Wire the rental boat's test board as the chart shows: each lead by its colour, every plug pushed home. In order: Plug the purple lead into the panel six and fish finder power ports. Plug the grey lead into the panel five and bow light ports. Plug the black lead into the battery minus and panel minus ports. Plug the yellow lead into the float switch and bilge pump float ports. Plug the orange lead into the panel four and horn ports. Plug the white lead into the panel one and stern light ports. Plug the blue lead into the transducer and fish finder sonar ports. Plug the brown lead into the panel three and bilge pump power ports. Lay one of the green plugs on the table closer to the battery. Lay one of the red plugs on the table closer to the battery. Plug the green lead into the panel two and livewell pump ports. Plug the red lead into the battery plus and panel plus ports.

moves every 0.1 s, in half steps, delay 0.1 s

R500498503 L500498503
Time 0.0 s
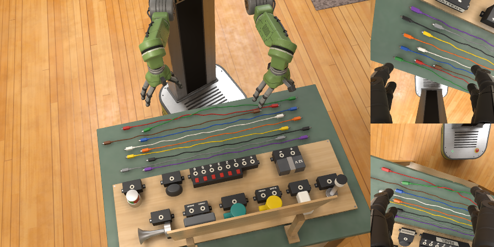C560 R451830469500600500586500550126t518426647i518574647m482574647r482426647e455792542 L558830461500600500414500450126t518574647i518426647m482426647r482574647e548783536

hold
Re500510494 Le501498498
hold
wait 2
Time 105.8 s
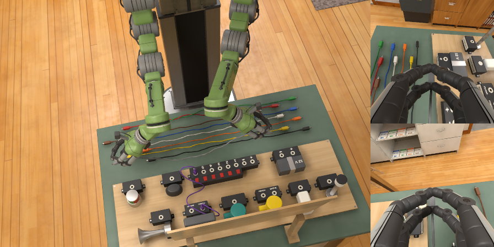C560 R410835402433573485490512599000t518497645i518506645m482507646r482492646e443812488 L546835425569572500513487402000t518503646i518494648m482491647r482506647e523802501

R471442441484530457500 L443442438473466538500
R477460438482530456500 L444460433472466539500
R484472439482530456500 L444476433472466539500
R491484445482530456500 L443488438472468539500
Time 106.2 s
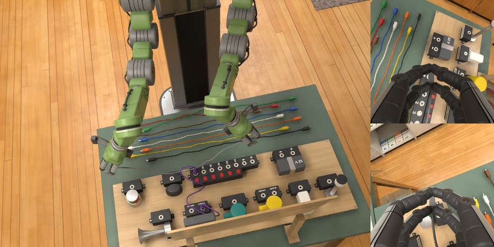C560 R405825389457589488518521596000t518497645i518506645m482507646r482492646e436798471 L532825411547588498543476413000t518503646i518494648m482491647r482506647e521790487

R498492451482530456500 L443494443469468539500
R504498461482530456500 L441500452469466539500
R512500471481530458500 L437504460469466539500
R518504482480530456500 L435506468469466539500
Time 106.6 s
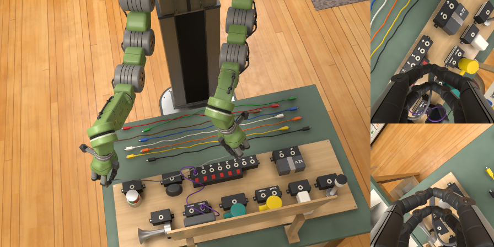C560 R405824378484597484546521586000t518497645i518506645m482507646r482492646e428791460 L518825398522597488570475433000t518503646i518494648m482491647r482506647e520791477

R523508491481530455500 L434508475469466539500
R528512501484530454500 L435510484471468541500
R533512507482530456500 L435512489472468539500
R534512513484528460500 L444512497473470535500
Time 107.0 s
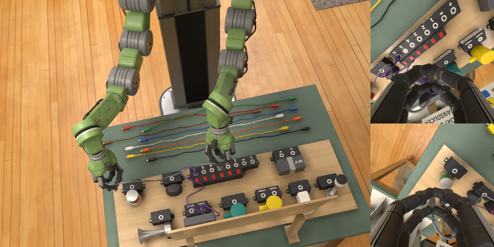C560 R411826375511596473570512570000t518497645i518506645m482507646r482492646e422796461 L503826392500595470589486457000t518503646i518494648m482491647r482506647e519801477

R533512517487524466500 L453512502476474532500
R531510516492516475500 L461512506483482523500
R527506515495508488500 L471508507490490512500
R515502510497502495500 L483504504
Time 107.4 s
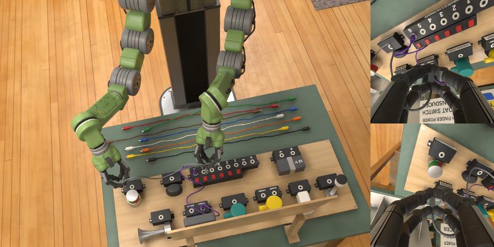C560 R417828378526589462582501558000t518497645i518506645m482507646r482492646e421806468 L493828391489589456597499474000t518503646i518494648m482491647r482506647e518810483

R506502505
hold
hold
hold
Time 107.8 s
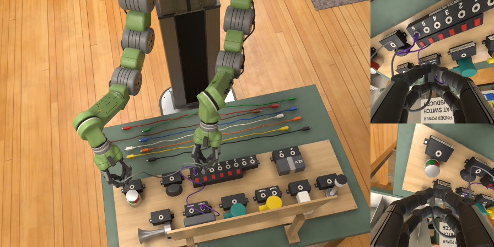C560 R418828378527588461582500558000t518497645i518506645m482507646r482492646e421808469 L491829391489588454597500475000t518503646i518494648m482491647r482506647e518812485

hold
R503496503 L503498505
R503496503
hold
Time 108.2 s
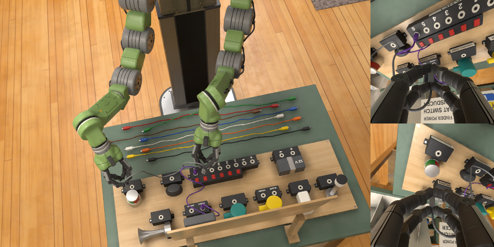C560 R419828378527588461582500558000t518497645i518506645m482507646r482492646e421808469 L491829392488588454597500475000t518503646i518494648m482491647r482506647e518812485

L503498503
R502498504
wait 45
R500500518502506501500 L500500518502502501500
R497506537502514501500 L499506536503504500500
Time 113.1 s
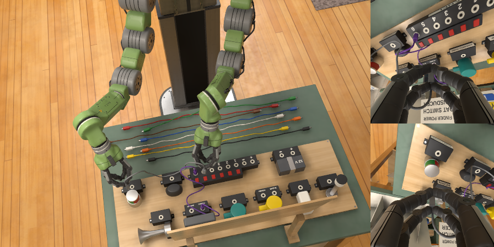C560 R419828379527588461582500557000t518497645i518506645m482507646r482492646e421808469 L491829392488588455597500474000t518503646i518494648m482491647r482506647e518812485

R500522550504520501500 L498520546504506498500
R498538551506524502500 L499538547506508500500
R500556540507524504500 L500554537506508500500
R502564525506524502500 L500562524507508498500
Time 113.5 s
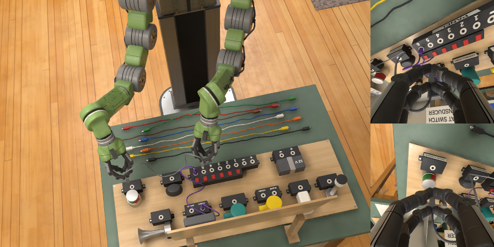C560 R418835389519590460590500544000t518497645i518506645m482507646r482492646e424815477 L491835401486590458595500470000t518503646i518494648m482491647r482506647e519817490

R504556514504516501500 L501554511504506498500
R502542507502508501500 L502540504503504500500
R502520504 L502520504
hold
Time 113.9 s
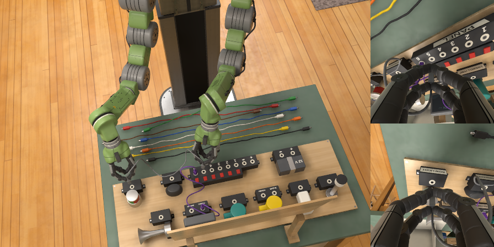C560 R417846391514591461594500534000t518497645i518506645m482507646r482492646e427821483 L491846403486591461594500466000t518503646i518494648m482491647r482506647e520821494

hold
hold
hold
hold
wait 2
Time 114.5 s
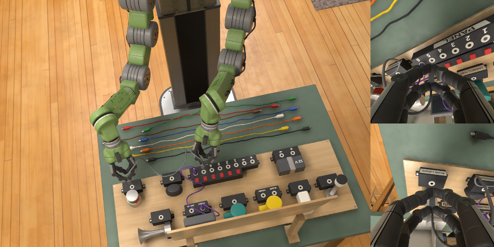C560 R418846391514591461594500534000t518497645i518506645m482507646r482492646e427822483 L491846403486591461594500466000t518503646i518494648m482491647r482506647e520821494

hold
hold
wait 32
R500516503 L503516503
R499532502502500501500 L503534503
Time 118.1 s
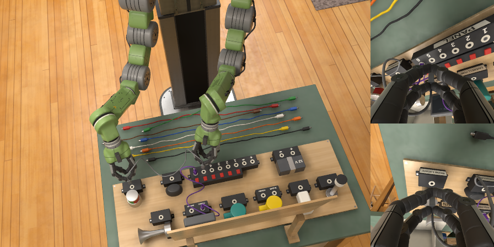C560 R418846391514591461594500534000t518497645i518506645m482507646r482492646e427822483 L491846403486591461594500466000t518503646i518494648m482491647r482506647e520821494

R500536503 L502538501
R502528501500500500500 L502528501497500500500
R503522503 L500522503
R500516503 L500518503
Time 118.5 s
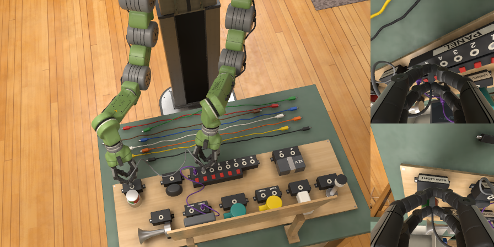C560 R417854391514591462594500534000t518497645i518506645m482507646r482492646e427824485 L491854403486591461594500466000t518503646i518494648m482491647r482506647e521824497

R500516503 L502518504
R500522503 L502524504
R502526501 L502528501
R502530501 L502532501
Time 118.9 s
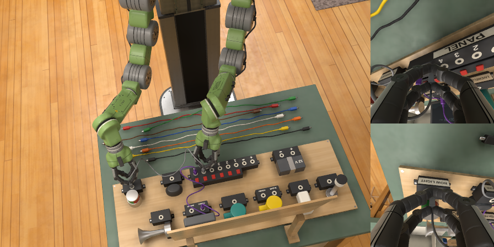C560 R417856391514591460594501534000t518497645i518506645m482507646r482492646e427825486 L491856403485590459594500466000t518503646i518494648m482491647r482506647e521825498

L502532501
L500522500
R500512500 L502514501
R500502500 L502504501
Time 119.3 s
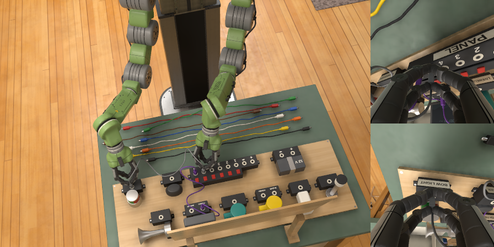C560 R417857391514590460594501534000t518497645i518506645m482507646r482492646e427825486 L491857403485590459594500466000t518503646i518494648m482491647r482506647e521825498

hold
R502502501 L502504501
hold
hold
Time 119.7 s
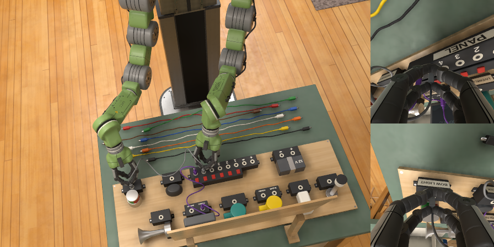C560 R417857391514591461594500534000t518497645i518506645m482507646r482492646e427825486 L491857403485590460594500466000t518503646i518494648m482491647r482506647e521825498

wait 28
Rt500527481i500461469m500459468r500541468 Lt500471479i500544464m500544467r500458466
Rt500511492i500479487m500477486r500523486 Lt500487491i500524484m500525485r500477485
Rt500494500i500502499m500500498r500500498 Lt500507499i500499497m500502498r500502498
Rt500488501i500510501m500508500r500492500 L502504501t500512500i500490499m500494500r500510500
Rm500509501r500491501 Lt500510501m500492500r500511500
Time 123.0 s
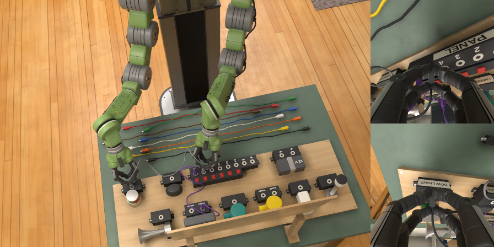C560 R417857391514591461594500534000t518493645i518506645m482508646r482491646e427825486 L491857403485591460594500466000t518507645i518494646m482491646r482507646e521825498

Rm500509501r500491501 Lm500492500r500511500
Rt500498501m500505501r500497501 Lm500494500r500504500
Rm500501500 Lm500499500r500500501
R499490507m500499500 L503492508
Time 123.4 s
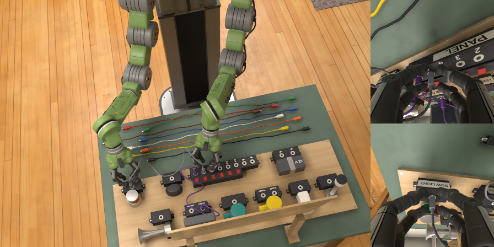C560 R417858391514591462594500534015t518484647i518515646m482517647r482483647e427825486 L491857403486591461594500466015t518515647i518485647m482483646r482517646e521825498

R495482515r500501500 L505484515m500502500r500498500
R492468525502498501500m500499500 L509468526501500498500
R490450533502496504500 L511450533503502497500
R490438531505486512500 L514440530509510489500
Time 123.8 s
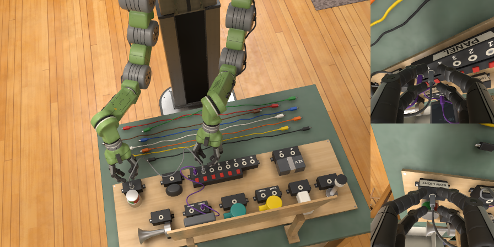C560 R416853394514591462594501535015t518484647i518515646m482516647r482484647e427825487 L492852407486591461594499466015t518515647i518484647m482484646r482515647e522825499

R490438523513472524500 L515438523517522477500
R494440516517462533500 L518440518522530471500
R500440513517460536500 L523440517523532470500
R511442515518460537500 L540442518523530470500
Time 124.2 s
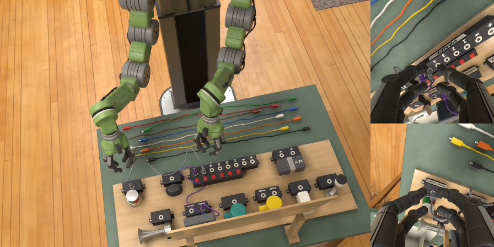C560 R414840399503596471583513555015t518484647i518515646m482516647r482484647e427818484 L496840412496596473586490450015t518515647i518484647m482484646r482515646e520819494

R523446519518460537500 L563446525523530470500
R534456521517462533500 L585456530522528471500
R543466521515468529500 L598468533519524474500
R547478519512474526500 L605480534517522477500
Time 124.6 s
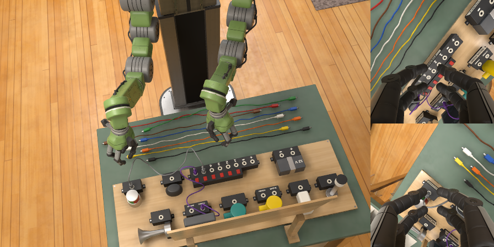C560 R418830403486597481559523577015t518484647i518515646m482516647r482484647e433808482 L510830417512598487571482431015t518515647i518484647m482484646r482515646e520804491

R548488520510476522500 L609488533514520480500
R548494520510478519500 L610494531514518480500
R550496519510480519500 L609498533513516482500
R551502520510480519500 L608502534513516482500
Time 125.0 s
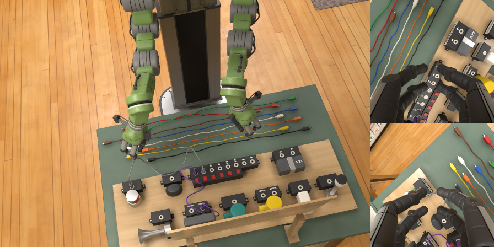C560 R428828407473595485541525588015t518484647i518515646m482516647r482484647e440803485 L534828424525597494557481420015t518515647i518484647m482484646r482515646e528798497

R553506521508480518500 L608506534513516482500
R554512526508478518500 L606512536513516482500
R556516527510476519500 L604518536513518479500
R558530528512474523500 L599530538515520476500
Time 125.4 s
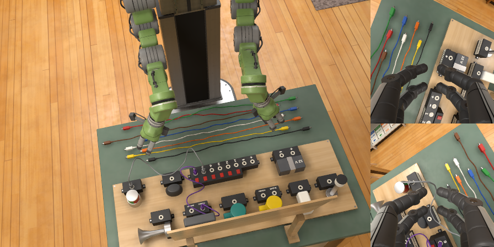C560 R439830412462591486522524594015t518484647i518515646m482516647r482484647e446803489 L557830431536593499545482413015t518515647i518484647m482484646r482515646e534798503

R559544532513470527500e527502531 L591544541516524475500
R557560535515466531500 L568560540519526472500
R550574537515462531500 L544576538522528469500
R538582532515464531500 L519584530522530469500
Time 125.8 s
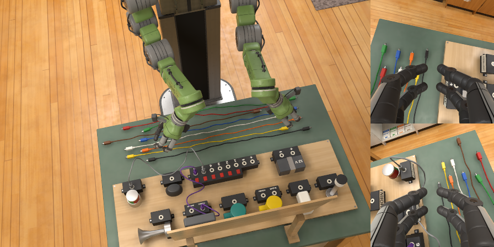C560 R451840418446583484495515599015t518484647i518515646m482516647r482484647e452804495 L574840439553585503526487404015t518515647i518484647m482484646r482515646e537806511

R525578524514466530500 L500580518519528472500
R515566513512472523500 L492566509515522476500
R508548506508478518500 L493548505511518483500
R503526503505486510500 L496528502506512490500
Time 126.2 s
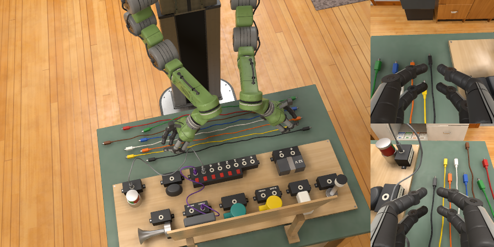C560 R456855422435572478470502595015t518484647i518515646m482516647r482484647e455812500 L576856442568573503506498400015t518515647i518484647m482484646r482515646e535816517

R500510503
R500500503500500500500
hold
R499498502
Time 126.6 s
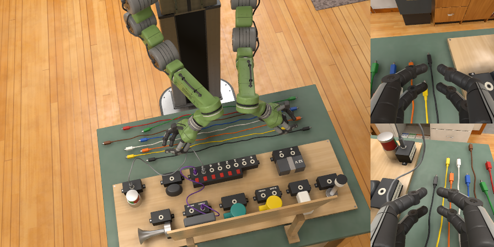C560 R456858422433571477466499594015t518484647i518515646m482516647r482484647e455813501 L575858442571571501502500400015t518515647i518484647m482484646r482515646e534818519

hold
hold
R496500499 L497500500
hold
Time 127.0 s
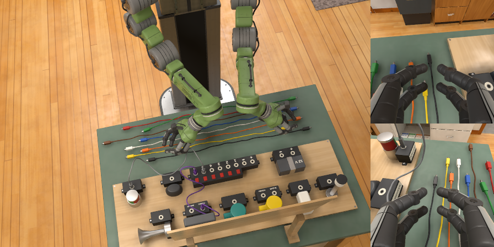C560 R456858422433571477467499594015t518484647i518515646m482516647r482484647e455813501 L575858442571571501502500400015t518515647i518484647m482484646r482515646e534818519

hold
L499498502
hold
R496500502499500502500 L503500503501498498500
R476508498497504510500 L523508504501494490500
R457518492494508519500 L543516505501492480500
